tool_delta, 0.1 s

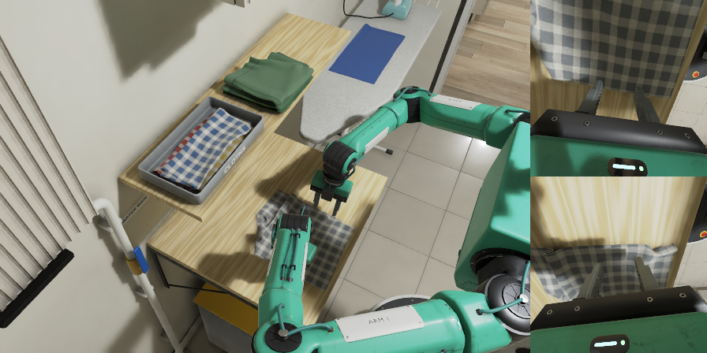R 176 1061 756, -9 99 -10, 91 4 -42, 50. L 71 1061 575, 4 99 13, 86 3 -50, 50. Base. Camera 1110, -1 77 64, 100 1 0

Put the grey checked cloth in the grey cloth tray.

R502499514498499509500 L499499513498500500500 B500500500
